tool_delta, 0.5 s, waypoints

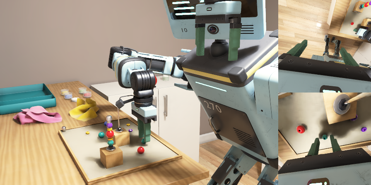R 7 407 937, 0 100 0, -43 0 90, 35. L 189 83 698, 0 100 0, -43 0 90, 110. Base. Camera 445, -1 25 97, 100 3 0

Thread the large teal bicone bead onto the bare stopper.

R501501511500500500500 L500500500 B500500500
